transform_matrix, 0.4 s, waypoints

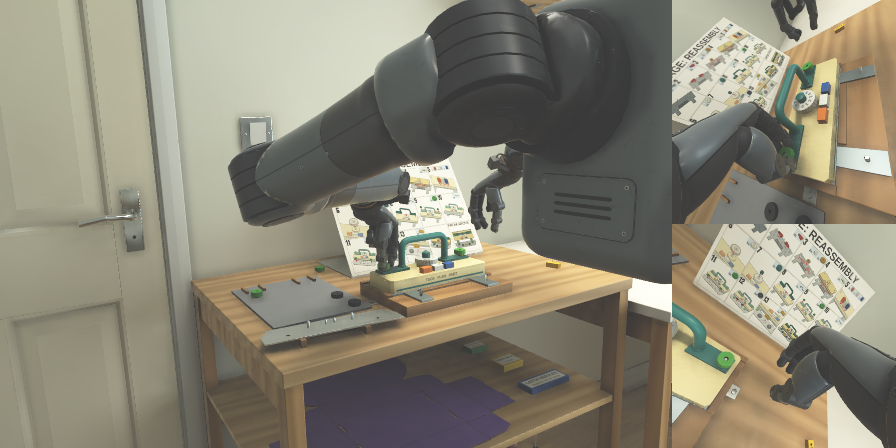R 636 -323 122, -1 -1 -100, 100 -6 -1, 28, tips 16 24 124, 26 69 125, 6 69 124, -13 40 67. L 633 -34 79, 1 0 -100, -63 77 0, 17, tips 17 -29 123, 25 -60 124, 6 -64 125, -14 -43 56. Base. Camera -252 546 356, 87 -46 -18, -47 -88 -4
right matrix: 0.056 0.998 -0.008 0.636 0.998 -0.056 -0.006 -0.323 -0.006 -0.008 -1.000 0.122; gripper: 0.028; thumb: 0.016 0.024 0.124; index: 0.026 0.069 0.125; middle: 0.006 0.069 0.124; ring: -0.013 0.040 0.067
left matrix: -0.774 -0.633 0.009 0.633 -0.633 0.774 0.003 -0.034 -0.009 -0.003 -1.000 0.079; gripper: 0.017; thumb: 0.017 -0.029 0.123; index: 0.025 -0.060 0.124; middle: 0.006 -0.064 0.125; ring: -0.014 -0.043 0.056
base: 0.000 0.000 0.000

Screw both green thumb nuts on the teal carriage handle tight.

right matrix: 0.056 0.998 -0.009 0.636 0.998 -0.056 -0.006 -0.323 -0.007 -0.008 -1.000 0.122; thumb: 0.017 0.024 0.124; index: 0.025 0.070 0.125
left matrix: -0.487 -0.873 0.007 0.635 -0.873 0.487 0.005 -0.033 -0.008 -0.003 -1.000 0.080; gripper: 0.022; thumb: 0.018 -0.026 0.123; index: 0.025 -0.064 0.125; middle: 0.006 -0.066 0.125; ring: -0.013 -0.043 0.056
